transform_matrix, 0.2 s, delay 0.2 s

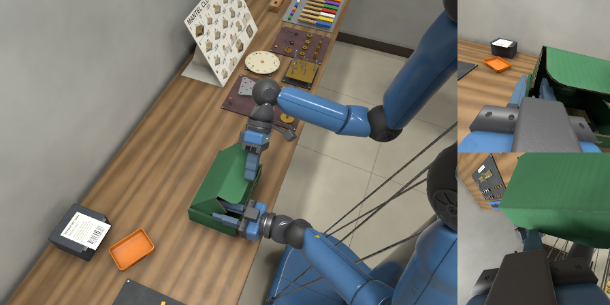R 401 13 1010, -9 66 -74, -8 -75 -66, 0. L 449 109 933, 99 2 -14, 2 -100 2, 30. Base. Camera 270 501 1806, 22 -54 -81, -92 -38 1
right matrix: 0.993 -0.077 -0.094 0.401 0.005 -0.747 0.664 0.013 -0.121 -0.660 -0.741 1.010; gripper: 0.000
left matrix: 0.143 0.025 0.989 0.449 0.027 -0.999 0.021 0.109 0.989 0.024 -0.143 0.933; gripper: 0.030
base: 0.000 0.000 0.000

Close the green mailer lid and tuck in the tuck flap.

right matrix: 0.993 -0.077 -0.093 0.401 0.005 -0.747 0.664 0.013 -0.121 -0.660 -0.741 1.010
left matrix: 0.143 0.025 0.989 0.412 0.027 -0.999 0.021 0.108 0.989 0.024 -0.143 0.939
